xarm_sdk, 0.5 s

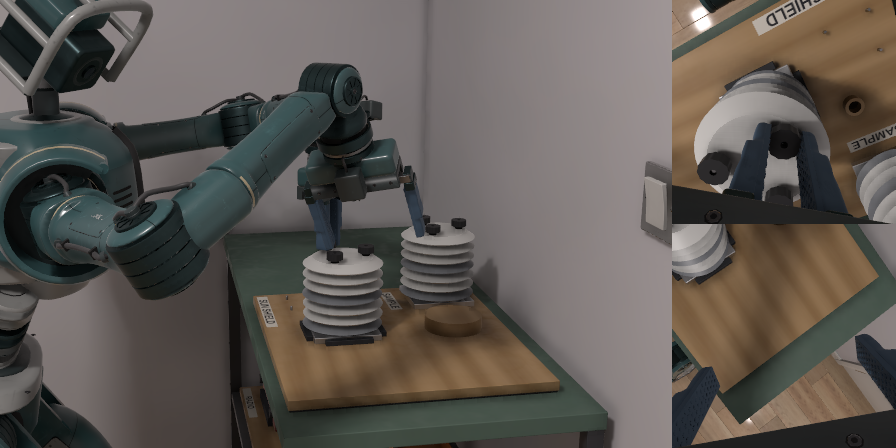R 435 -325 241, 33 22 -92, 87 -46 20, 110. L 440 -59 158, 0 -1 -100, 68 73 0, 22. Base. Camera 77 -1545 582, 24 94 -25, 97 -24 0
right.set_servo_cartesian([434.7, -325.1, 241.2, 167.7, -20.2, 66.6])
right.set_gripper_position(850)
left.set_servo_cartesian([440.2, -58.5, 158.4, -179.9, 0.4, 137.1])
left.set_gripper_position(172)
base.move(0.0, 0.0, 0.0)

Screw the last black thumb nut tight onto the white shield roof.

right.set_servo_cartesian([435.0, -325.3, 240.9, 167.6, -20.1, 66.6])
left.set_servo_cartesian([440.8, -58.6, 157.7, -180.0, 0.4, 143.0])
left.set_gripper_position(265)
base.move(0.0, 0.1, 0.0)
